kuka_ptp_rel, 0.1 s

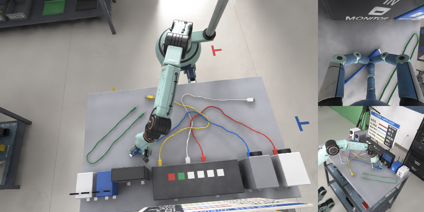R joints 19 33 59 -26 55 121, 654 -315 6, 21 -51 -83, -63 -72 29, 10, tips 0 -13 131, 11 7 131, -11 6 131. Torso joints 20. Base. Camera 832 -162 948, -39 -2 -92, 10 99 -7

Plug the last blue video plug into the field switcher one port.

PTP_REL {A1 -0.06, A2 -0.02, A3 0.09, A4 -0.06, A5 -0.04, A6 0.10}
GRIP(0.0)
SET_thumb({thumb_x 0.0, thumb_y 1.0, thumb_z -0.5})
SET_index({index_x -1.1, index_y -0.6, index_z -0.8})
SET_middle({middle_x 1.6, middle_y -0.9, middle_z -1.1})
